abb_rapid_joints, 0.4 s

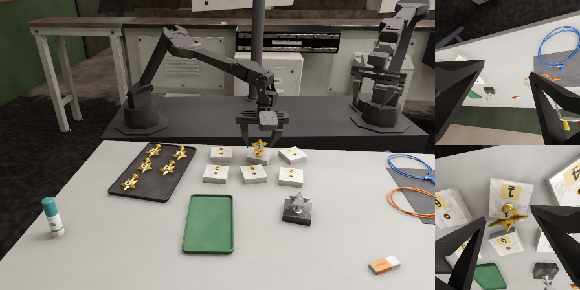R joints 54 37 62 0 82 53, 367 -50 57, -1 -2 -100, -1 100 -2, 66. L joints 37 -24 125 -1 56 2, 302 288 161, 31 -22 -93, 58 81 0, 66. Camera 1206 -180 526, -87 0 -49, 1 100 0
T_ROB_R: MoveAbsJ [54.0,37.5,62.3,-0.4,81.5,53.3], vmax, fine, tool0;
T_ROB_R: g_MoveTo 66.0;
T_ROB_L: MoveAbsJ [37.5,-24.1,125.4,-0.8,56.5,2.3], vmax, fine, tool0;
T_ROB_L: g_MoveTo 66.0;

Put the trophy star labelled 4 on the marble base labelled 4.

T_ROB_R: MoveAbsJ [54.0,37.5,61.3,-0.4,82.4,53.3], vmax, fine, tool0;
